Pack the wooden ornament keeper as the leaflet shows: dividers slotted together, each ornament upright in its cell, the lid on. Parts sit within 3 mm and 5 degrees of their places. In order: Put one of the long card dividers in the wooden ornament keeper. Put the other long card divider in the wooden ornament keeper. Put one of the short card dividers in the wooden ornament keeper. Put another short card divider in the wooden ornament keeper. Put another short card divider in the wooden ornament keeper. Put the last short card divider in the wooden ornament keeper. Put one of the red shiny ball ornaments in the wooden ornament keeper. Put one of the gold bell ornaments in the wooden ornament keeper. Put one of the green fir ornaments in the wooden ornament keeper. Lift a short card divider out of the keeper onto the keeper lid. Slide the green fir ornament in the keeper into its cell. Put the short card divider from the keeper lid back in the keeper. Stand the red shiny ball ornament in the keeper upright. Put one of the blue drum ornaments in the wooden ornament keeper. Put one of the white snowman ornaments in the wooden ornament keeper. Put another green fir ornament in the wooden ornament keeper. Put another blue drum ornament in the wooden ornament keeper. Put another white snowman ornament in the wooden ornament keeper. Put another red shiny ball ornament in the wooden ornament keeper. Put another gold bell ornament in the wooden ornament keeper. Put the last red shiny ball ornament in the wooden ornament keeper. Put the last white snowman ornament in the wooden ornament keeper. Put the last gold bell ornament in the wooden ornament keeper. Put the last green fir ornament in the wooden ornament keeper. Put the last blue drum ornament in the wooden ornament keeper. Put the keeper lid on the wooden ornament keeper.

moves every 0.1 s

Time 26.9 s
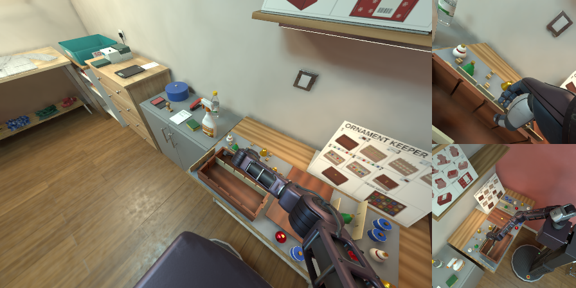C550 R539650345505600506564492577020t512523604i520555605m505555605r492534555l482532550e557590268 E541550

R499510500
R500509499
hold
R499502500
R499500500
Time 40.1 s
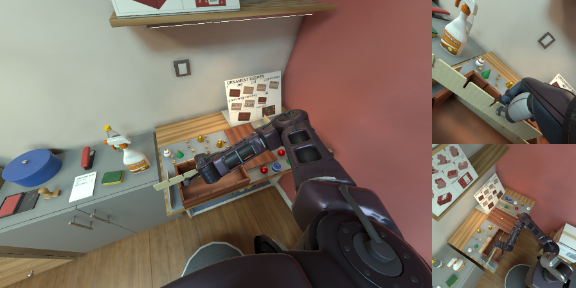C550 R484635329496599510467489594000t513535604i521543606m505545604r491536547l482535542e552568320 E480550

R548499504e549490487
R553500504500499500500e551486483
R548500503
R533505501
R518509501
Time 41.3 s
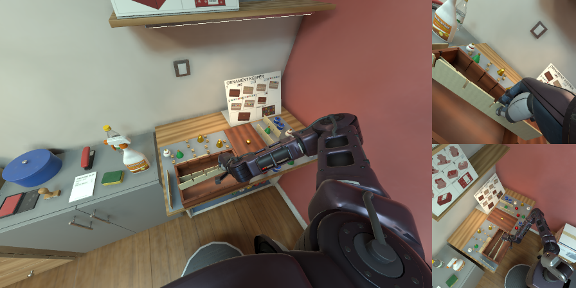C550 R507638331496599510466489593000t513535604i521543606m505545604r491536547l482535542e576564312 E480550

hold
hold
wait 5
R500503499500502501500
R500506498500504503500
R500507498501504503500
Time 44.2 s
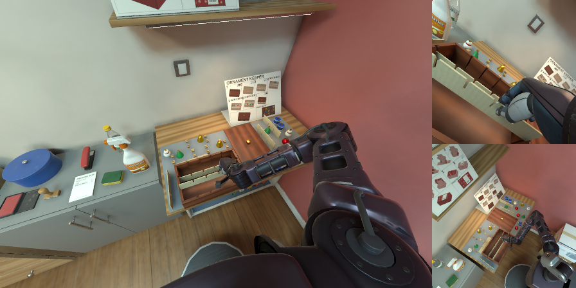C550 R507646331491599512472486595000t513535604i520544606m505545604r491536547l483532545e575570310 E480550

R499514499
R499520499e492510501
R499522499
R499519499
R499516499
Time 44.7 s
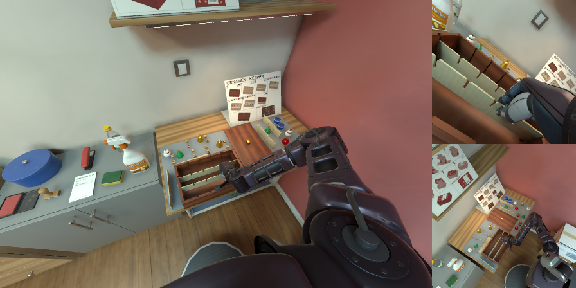C550 R507655331491599511472487595000t513535604i520544606m505545604r491536547l483532545e572575310 E480550

R499510499
R500507499
hold
R499501499
R499500499
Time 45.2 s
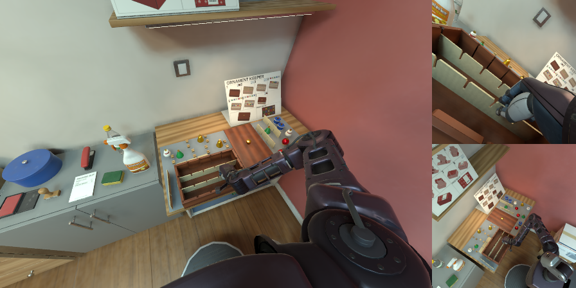C550 R507658331491599512472486595000t513535604i520544606m505545604r491536547l483532545e571577310 E480550

hold
hold
Rt503521491i497488495m499490495l500500501
Rt501500500i500499500m500499500l500500501
Rt500498500i500502500m500502500l501500500
Rt500497500i498505500m501504500l500500499
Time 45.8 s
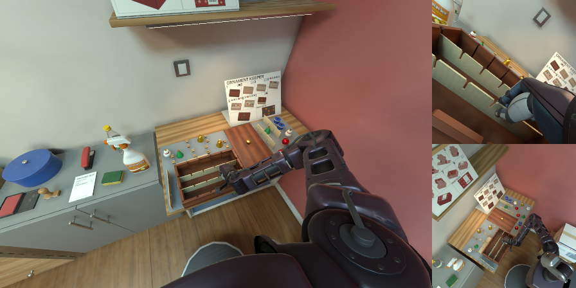C550 R507658331491599512472486595001t513532605i521545606m505547605r491536547l483532545e571577310 E480550

Rt500493499i499510499m500509499r500500501l500500501
Rt500492499i499512498m500507500r500497503l500500503
Rt500495500i500510499m500503501r500498505l500500502
Ri500502500r500499503l500500501
Rr500500502l501500501
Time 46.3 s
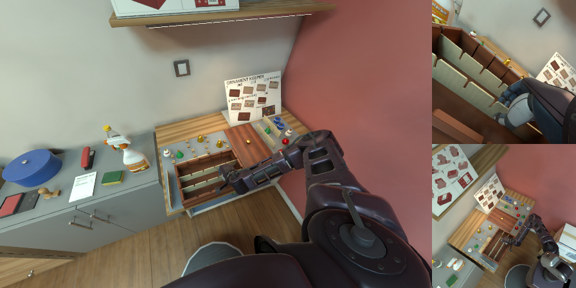C550 R507658331491599512472486595017t513525604i520555606m505553605r491534551l482532547e571577310 E480550

Rr500501503
Rl501500501
Rr500500503l500500501
hold
R499498499t500502500i500498500m500499500l500501501
R499490499i500499500r500500501
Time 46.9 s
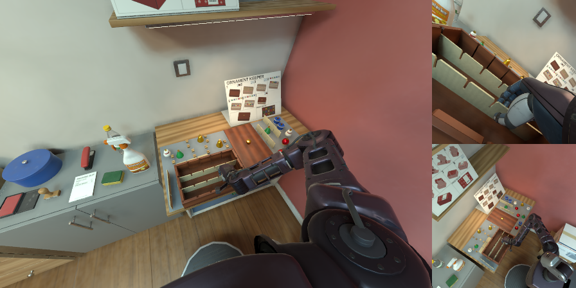C550 R507658331491599511472487595015t513525605i520553606m505553605r492534555l482532549e571577310 E480550

R498481501
R491469506e501481507
R482463512499500499500e493477512
R468470522497499497500e478479518
R456482531495497496500e462483522
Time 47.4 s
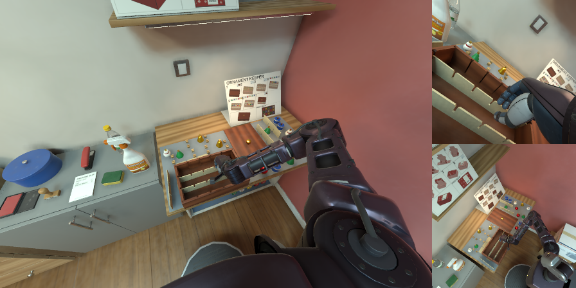C550 R501645336493599510471488595013t513527605i520552606m505552605r492534555l482533550e568569315 E480550

R447491538495497496500e450486523
R444496540495497496500
R445498539495498496500
R448499536496498497500
R458503529497498498500
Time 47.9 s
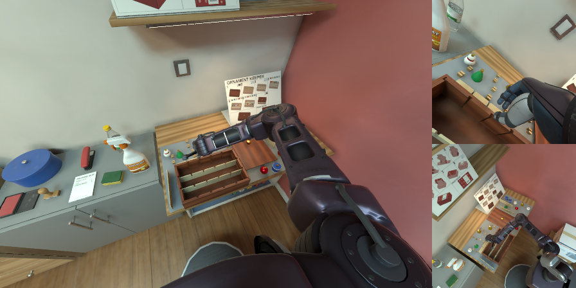C550 R475643354499600500466500594013t513527605i520552606m505552605r492534555l482533550e542565323 E480550

R468508522498498498500e458504500
R482515513
R492517505
R499512500
hold
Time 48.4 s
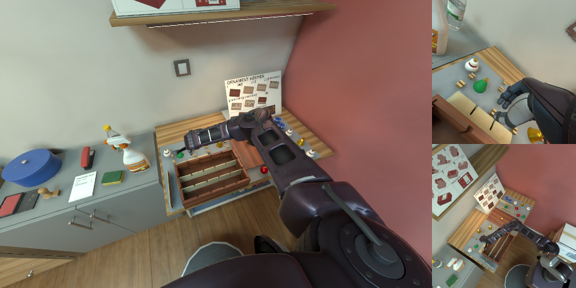C550 R466648361501600498465503594013t513527605i520552606m505552605r492534555l482533550e529568322 E480550

hold
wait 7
R499499498
hold
hold
hold
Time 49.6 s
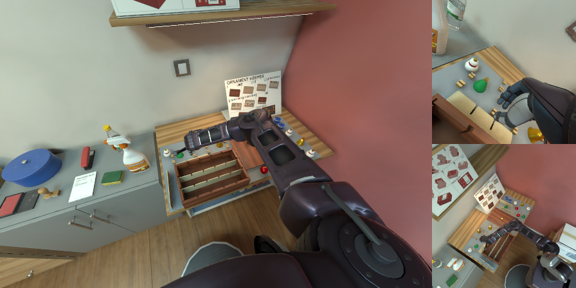C550 R466649361501600498465502594013t513527605i520552606m505552605r492534555l482533550e529569322 E480550

R499491497t499499500m500501500
R498484495500499500500
R495482490500494500500
R492486484500487501500t500499500
R489492478500479501500
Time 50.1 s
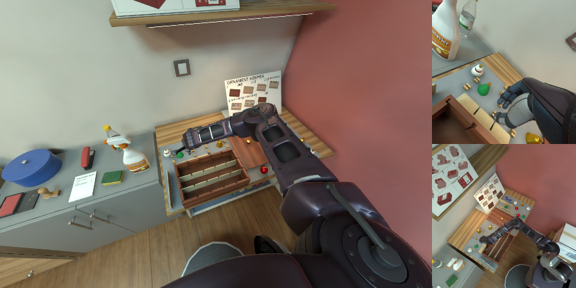C550 R464643357500600498454502589015t512526605i520552606m505553605r492534555l482533550e532565323 E480550

R487496474501473502500e505492502
R485499470501470502500
R484499468501469502500
R483499467501468502500
R483500468501468503500
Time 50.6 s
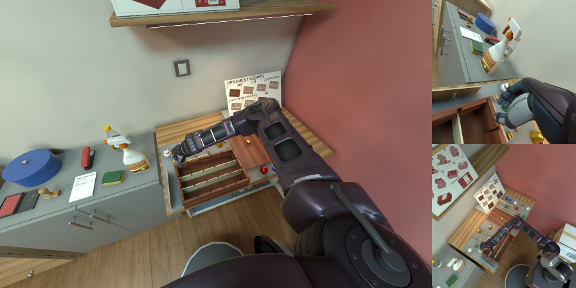C550 R456642342498600500415498553015t512525605i520552606m505553605r492534555l482533550e533561323 E480550

R484500468500469503500
R484500467500469502500
R483499467501469502500
R483499468501469502500
R485500471501469502500
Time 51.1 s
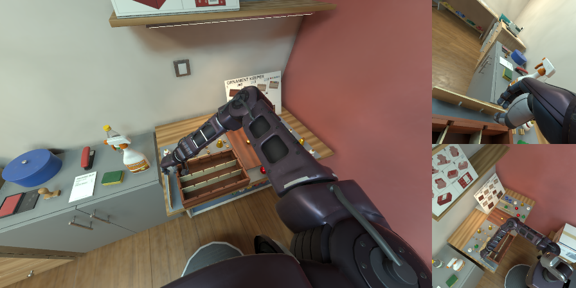C550 R449642328494600500400494506015t512525605i520552606m505553605r492534555l482533550e521553323 E480550

R487501475501470502500e462485491
R490507478500477501500
R492513481500485500500
R495516488500493500500e495518497
R497516493e503522500
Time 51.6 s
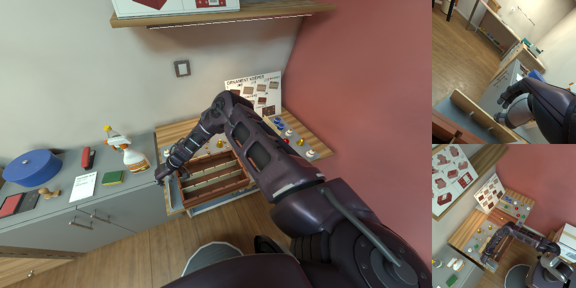C550 R444649318492600498405492471015t512525605i520552606m505553605r492534555l482533550e509554320 E480550

R499511498e503514500
hold
hold
hold
hold
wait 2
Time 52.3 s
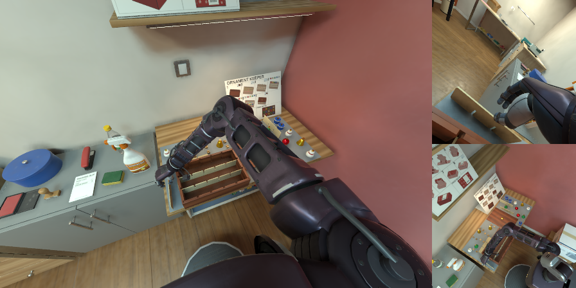C550 R444650318492600498404492472015t512525605i520552606m505553605r492534555l482533550e510557320 E480550

R500507499
R501513499500500501500
R501516499
R500514500e504518499
R500513499
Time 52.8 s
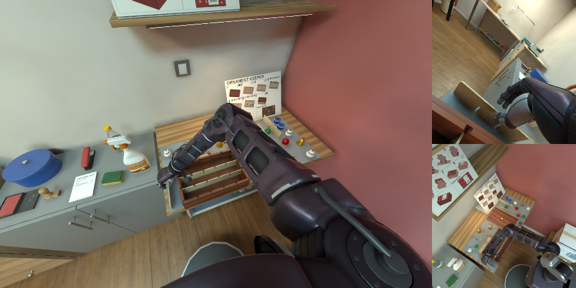C550 R444655318491600498405491472015t512525605i520552606m505553605r492534555l482533550e510563319 E480550

R500512499
R500511499
R499510498
R499506499
hold
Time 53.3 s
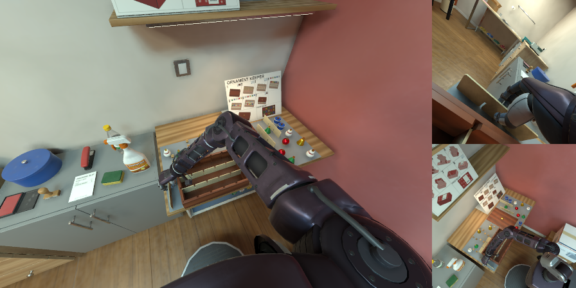C550 R444660318491600498405491472015t512525605i520552606m505553605r492534555l482533550e510568318 E480550

hold
hold
Rt500505500i500494500m500495500
hold
Rt500505500i500493500m500494500
Rt500505500i500493500m500494500
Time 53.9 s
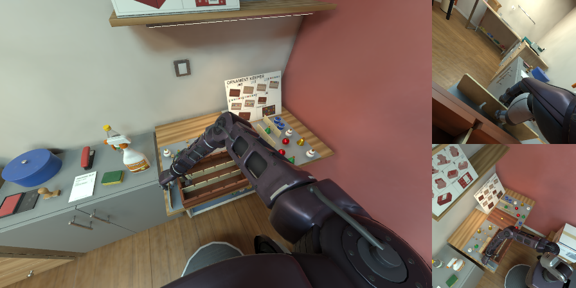C550 R444660318491600498404491472004t513530605i520546606m505547606r492534555l482533550e510568318 E480550

Rt500505500m500494500
Ri500498500
Rt502516494i497492497m500494496r500500499
Rt504530484i495484492m499487491r500500497l500500498
Rt506538474i494479488m498482487
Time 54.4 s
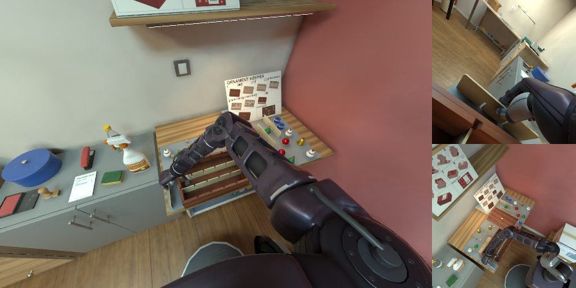C550 R444660318491600498404491472000t513534604i520543606m505544605r492534554l482533549e510568318 E480550

Rl501500498
Rt506537475i493478488m498481487r500500498l501501498
Rr500500498
Rr500500498l500500498
hold
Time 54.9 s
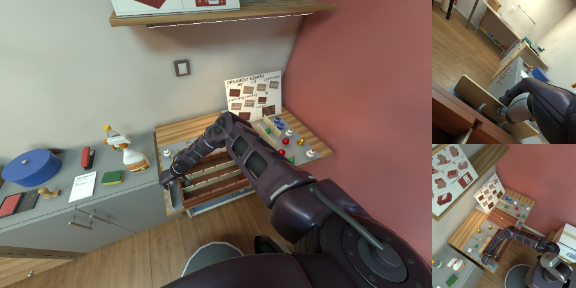C550 R444660318491600498404491472000t512534604i521543606m506544605r492534551l482534546e510568318 E480550

Rr500500498l500500498
R500498499
R500491499e504496503
R500482499r500501498l500501499e506487505
R501470499e506473507
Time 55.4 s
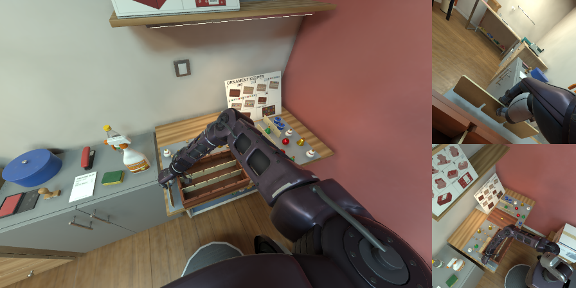C550 R444656318491600498404491472000t512534604i521543606m506544605r492535548l482534544e512566319 E480550

R503461500e507463508
R512459502500499500500e515462509
R524462505
R539473510499497500500
R550484513499496500500
